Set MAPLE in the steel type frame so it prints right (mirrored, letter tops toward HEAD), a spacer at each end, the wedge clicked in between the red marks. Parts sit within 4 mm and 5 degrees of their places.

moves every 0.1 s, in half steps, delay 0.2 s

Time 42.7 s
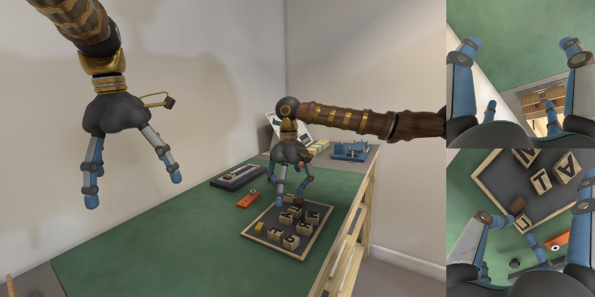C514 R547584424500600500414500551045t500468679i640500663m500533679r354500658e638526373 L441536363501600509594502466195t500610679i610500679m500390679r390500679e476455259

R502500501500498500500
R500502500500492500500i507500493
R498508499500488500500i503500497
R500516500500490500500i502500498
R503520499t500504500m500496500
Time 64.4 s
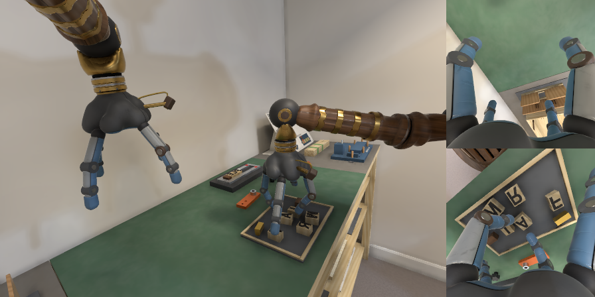C514 R536584393500600500411500546045t500468679i646500657m500532679r356500659e637527368 L440536363501600509594502466195t500610679i610500679m500390679r390500679e476455259

R501500503
R503500503
hold
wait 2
R502514501
R502526501t500503500m500496500r498500498
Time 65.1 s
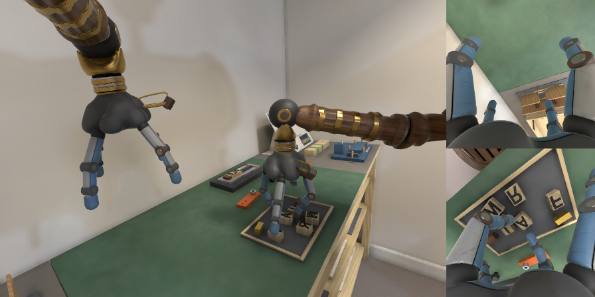C514 R536584394500600500411500546045t500468679i646500657m500532679r356500659e637527368 L440536363501600509594502466195t500610679i610500679m500390679r390500679e476455259

R503522499t500506500m500494500
R503512499
Rt500506500m500494500
R504500502t500504498i499500501m500493497r498500498
Rt500509495i496500503m500486493r501500501
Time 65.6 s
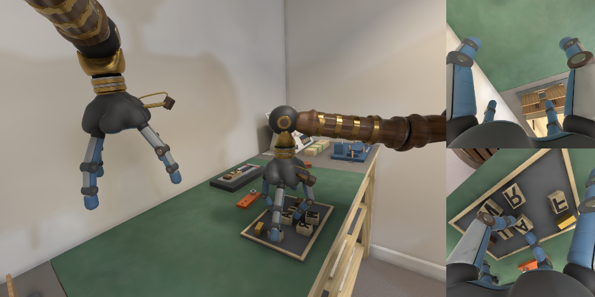C514 R535589394500600500411500546035t500473679i646500657m500528679r356500660e637527368 L440536363501600509594502466195t500610679i610500679m500390679r390500679e476455259

R502496501t500513493i492500507m499480489r505500504
R503476499t500512494i492500506m499483491r508500507
R502452505501500503500t500514493i492500506m500480489r509500507
R497442527510502513500i492500506r508500506
R494444554517506527500i492500505m500479489r506500504
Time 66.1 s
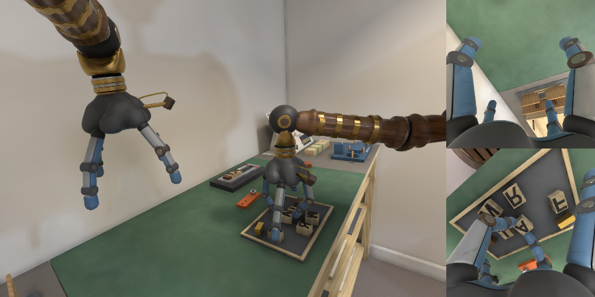C514 R536587394500600500411500546030t500475678i640500663m500525678r361500664e637527368 L440536363501600509594502466195t500610679i610500679m500390679r390500679e476455259

R487454584524508539500i492500505
R483466608527510547500i492500505r501500500
R481476618526510546500i492500505
R479484622524508541500i491500505
R477488623516508533500
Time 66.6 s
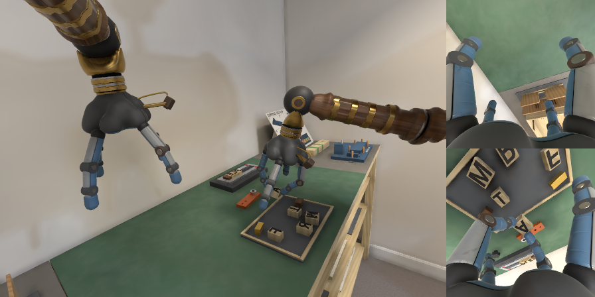C514 R531574412474595517418469549030t500475678i627500671m500525678r374500673e645526362 L441536363501600509594502466195t500610679i610500679m500390679r390500679e476455259

R476492625509508524500
R473496626503506514500
R474498624496506505500t500515492i498500501r494500496
R475498622489508495500
R475500618484506486500
